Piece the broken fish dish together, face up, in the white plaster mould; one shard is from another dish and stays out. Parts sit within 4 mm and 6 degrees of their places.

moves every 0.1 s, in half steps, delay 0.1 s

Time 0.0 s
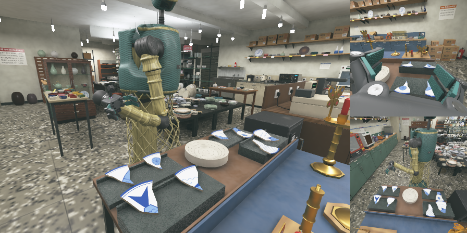C517 R446547421578508438439534428112e473598535

hold
B501500495
B504500483
R500500500 B508500468
R498500500 B511500454
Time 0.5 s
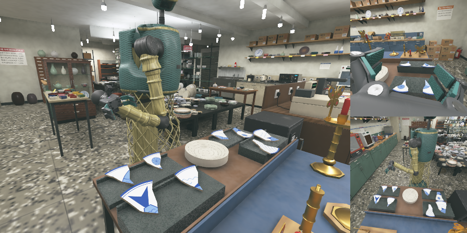C517 R441547421576508435437534430112e473598534

B514499442
B516499434
R498500500 B517499432
B517499434
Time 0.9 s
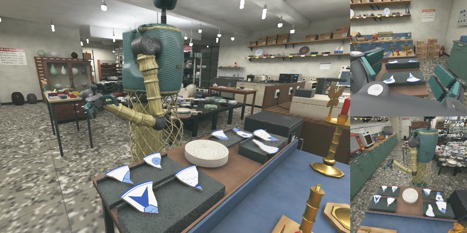C517 R415547423563508422425534443112e467598530

B515499438
B513499447
B510500460
R504498500 B506500476
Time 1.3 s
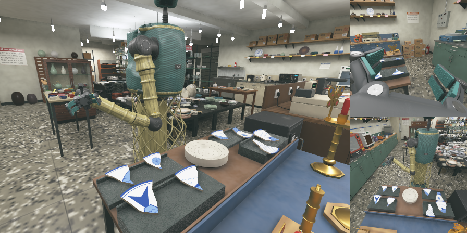C517 R391547430548508413416534457112e461598525

B502500490
R504498500
hold
hold
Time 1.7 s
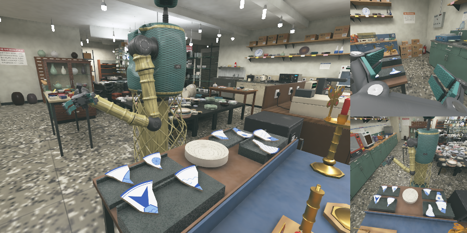C517 R388547432545508411415534460112e459598525

hold
hold
R500498500
R500496500498500500500
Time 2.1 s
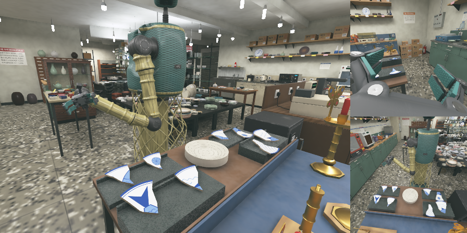C517 R388547432545508411415534460112e460598525

R500494498496500502500
R498494496494502502500
R498492496492502502500
R498490496490502502500
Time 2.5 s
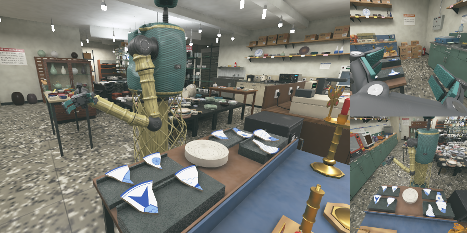C517 R388546431545505411414531459112e460598524

R498486494490502502500
R498486494488502504500
R496484494486504504500
R494482494486504504500
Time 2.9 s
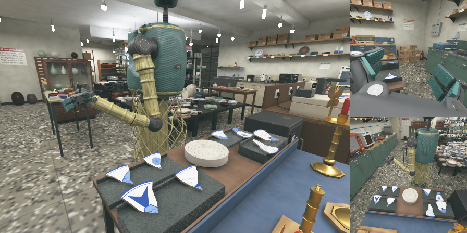C517 R387543429543499410413525458112e462597521

R494480492484504504500
R494478492482506504500
R492476492482508504500
R492476494480508504500
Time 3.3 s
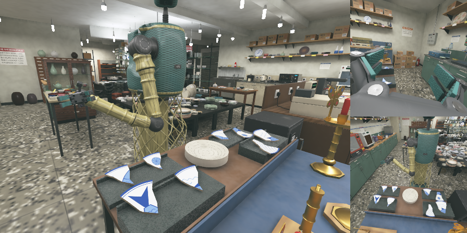C517 R385538428540488409411517459112e464596517

R490474494478508506500
R488474494478510506500
R486474494478512504500
R486472494476514504500
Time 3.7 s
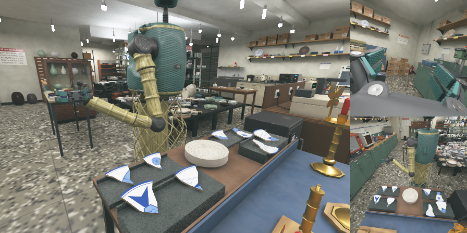C517 R383533426534475409407507463112e468595512

R484470496476514506500
R482470498474516506500e520488472
R480470500474518506500e524486472
R478472500474520504500e526482466
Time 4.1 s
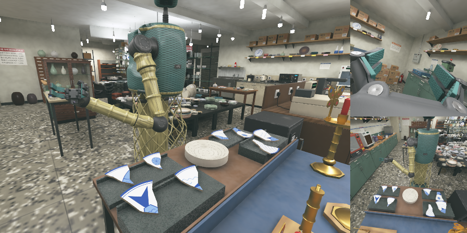C517 R379526425526460412404496474112e472592505

R476472502474522504500e528480464
R474472504474524504500e528480462
R472472506474526504500e528478462
R470476508474528502500e530476462
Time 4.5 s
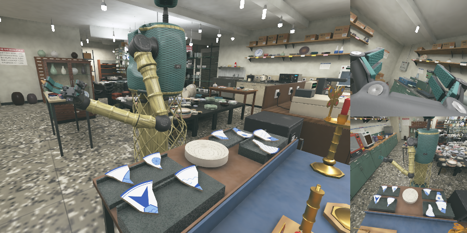C517 R373520426513444419401489492112e478588497

R470478510476530500500e530474460
R468480512476532500500e532472458
R464482514476534498500e530470456
R462488516478536496500e530468456
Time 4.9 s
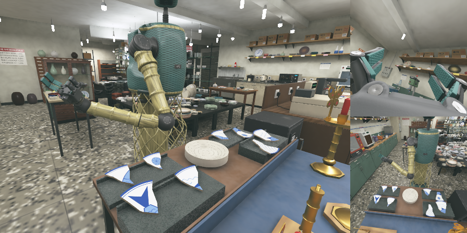C517 R366515428496429430402488518112e483583488

R464492520480538496500e532466456
R464496522482540494500e532462456
R462502522482540490500e532460456
R462508522484540488500e532456456
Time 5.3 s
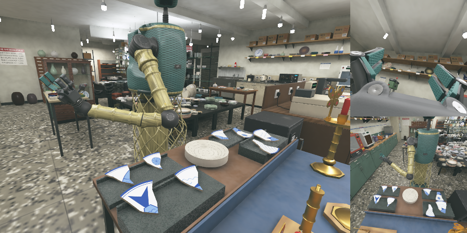C517 R357514432475420445412496547112e490575479

R464512524488540486500e532454454
R466516524488540484500e532452454
R466522526490540480500e530450454
R470524526492538478500e530446454
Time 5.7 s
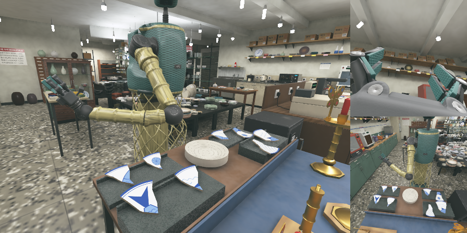C517 R349517438452420464430510571112e496566469

R474526526492536478500e528444454
R478526526492534478500e524442452
R482526526492530476500e524440452
R486528528490528474500e522436452
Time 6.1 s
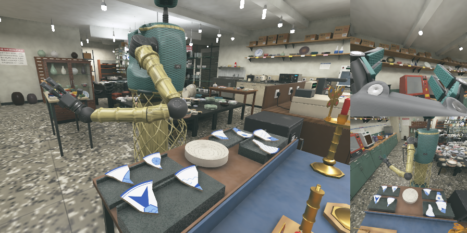C517 R344523443433428484454524585112e501554459

R492524530488526476500e520432452
R496522532488522478500e516430454
R498520532486520478500e514428454
R502520532486520478500e512426454
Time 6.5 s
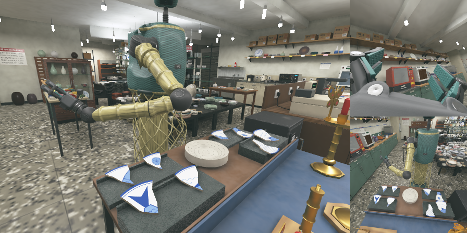C517 R342528450420440503475538589112e505541449

R506520534484518478500e510424454
R508520534482518478500e508420456
R512522534482518478500e504418458
R516524532484516478500e502414458
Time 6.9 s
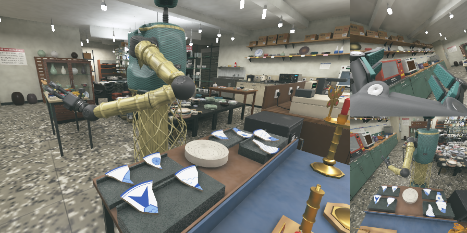C517 R343533457413456522495551586112e508525440

R518526532484516478500e500414460
R522528530482516478500e498414464
R526532528482516478500e496412466
R530532526484516478500e492412468
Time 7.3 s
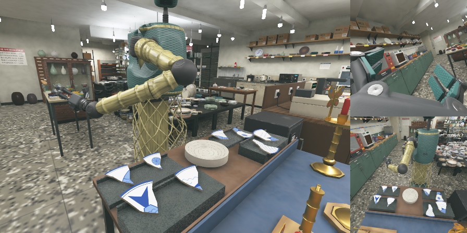C517 R348540465411477538516562577112e508502430

R534532524484516476500e490408470
R538534522482516474500e490406474
R542534518482516474500
R546534516484514476500
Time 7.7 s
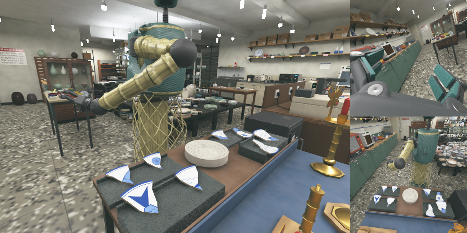C517 R355547469413496549534566567112e506487426

R550536514484514476500e478410480
R552534510484514474500e478410486
R556532506484512474500e474406488
R560530503484512474500e470404490
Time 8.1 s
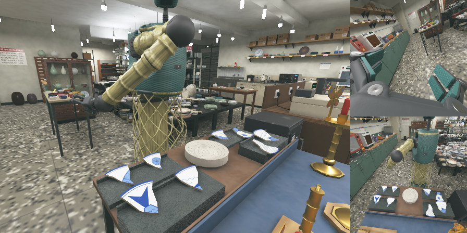C517 R368556472420521557555565553112e501462422

R564530501484512472500e468406494
R566528499484512472500e466408496
R568524495484512474500e466412500
R572522491484510474500e460410502
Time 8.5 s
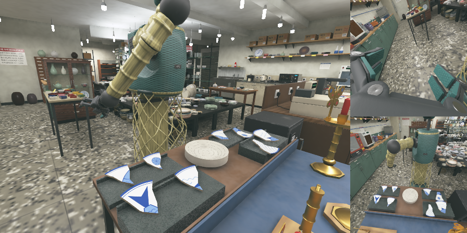C517 R383562471432543559571558540112e495443422

R574520489484510472500e456410504
R576514489484510472500e454412508
R578512487484510472500e452414510
R580510485484510472500e446418512
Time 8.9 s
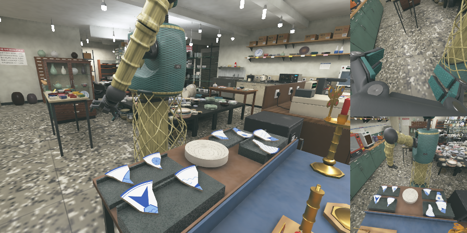C517 R399566469447563556584546528112e487424424

R580506485484512472500e440420513
R584506487484514472500e432424511
R588508489482518472500e418430509
R590510493482524470500e402440505
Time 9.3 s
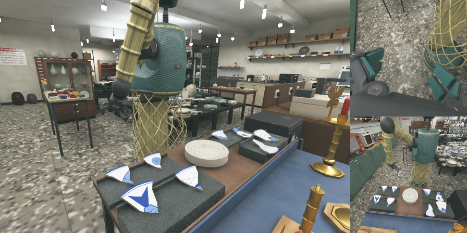C517 R416568466464577552593533517112e478411426

R584512497484530470500e390452497
R574512499486532472500e386470493
R564514499488532478500e388484491
R558514502490532482500e392494489
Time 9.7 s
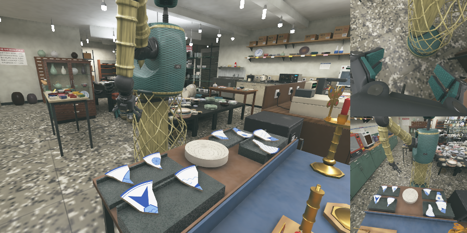C517 R435571465494589546599512490112e451400426

R552510504492532482500e396502491
R548508502494532484500e398508493
R544508500494532486500e396514495
R544506500496532488500e400516497
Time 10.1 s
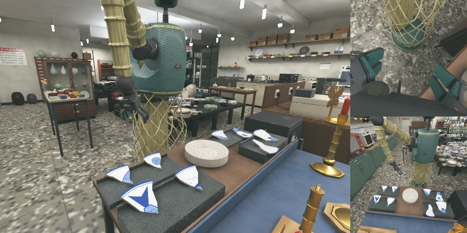C517 R446573465514591540594500466112e430402425

R544502500498532488500e404520499
R542500500498530488500e408522501
R540498500498528490500
R538498502500528492500
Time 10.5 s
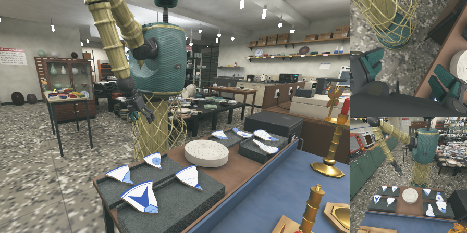C517 R454573465528590534585493448112e416405425

R538496500502526492500
R536496500502526492500
R536496500504526494500
R534496502504524496500
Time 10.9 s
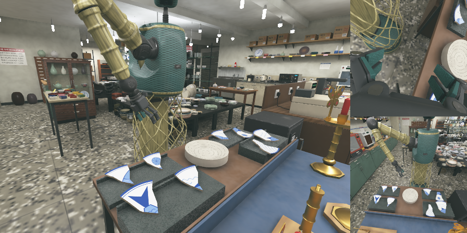C517 R464573464540587528570490430112e394414426

R532496500504524496500
R530498496506524498500e432546509
R528500494506522500500e438550509
R528500494504522502500e442552508
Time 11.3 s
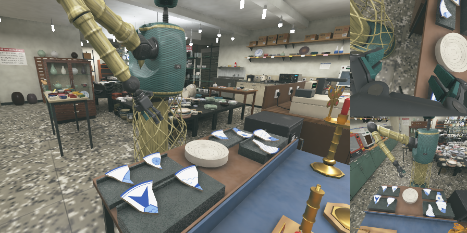C517 R469572464545586524558492419112e384420427

R526502492504524502500e446552508
R526502488504524502500e450552508
R524502484504524504500e450556510
R520500482502524506500e454552510
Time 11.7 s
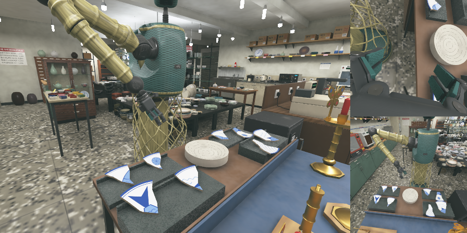C517 R475573461547586518543496410112e373431429

R516500478502526506500
R516500476502526504500
R514500474500526504500
R510498472500528506500
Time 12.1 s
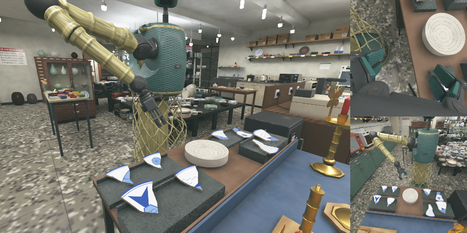C517 R479573456546588511524499403112e364442431

R508496470500528504500
R508494470500526504500
R506494470500526504500e474540514
R502494470500528504500e468544518
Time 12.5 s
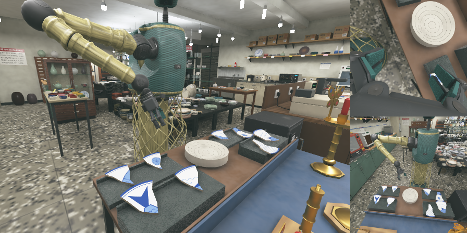C517 R481572449544590502504500400112e357453434

R496494470500528504500e466548522
R496492470500528502500e472540520
R496492470500526502500e478536518
R494492470498526502500e478540520
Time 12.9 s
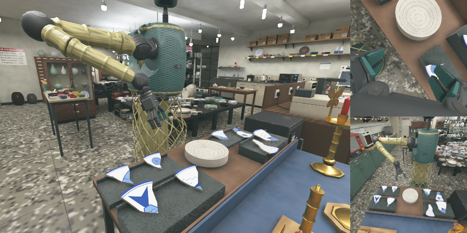C517 R480571442542591493482501402112e350462439

R492492470498526502500e478536520
R490490472500526502500e478530518
R490490472500524502500e482528520
R488492474500522502500e484528518
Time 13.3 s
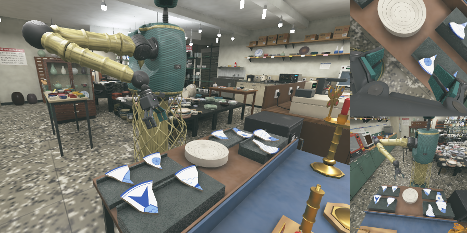C517 R478569436538591485463500407112e345470443

R486492476498522502500e484528516
R486492478498522502500e486524516
R486492480500522502500e484522514
R486492480500520500500e488522516
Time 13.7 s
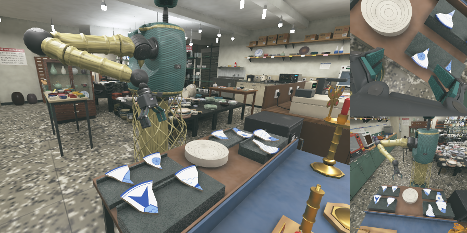C517 R475568430534592478448499415112e342476447

R486494482500518500500
R486492484498518502500
R486492484498516502500
R488494486500516500500
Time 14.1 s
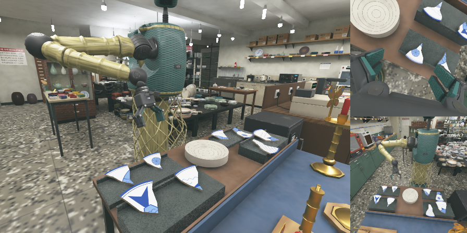C517 R471566426530592474436498423112e339480451

R486494488500514500500
R488494488500512500500e492508510
R490496490500512500500
R492496492500510502500
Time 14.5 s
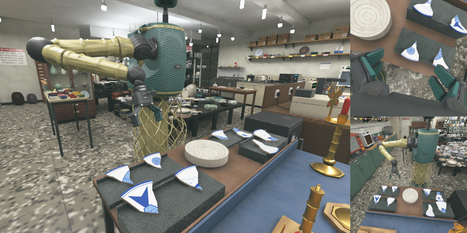C517 R468565423527592471429499430112e337484454

R492496494498508502500
R492496496498508500500
R494496496500506500500
R496498496500504500500
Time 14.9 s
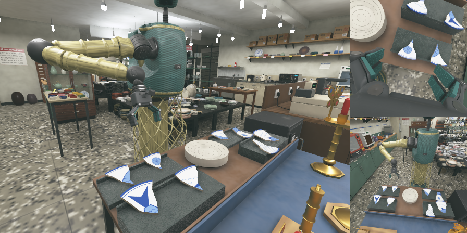C517 R466564422525592469424498435112e336486456

hold
R500498500500502500500
R500498500
hold
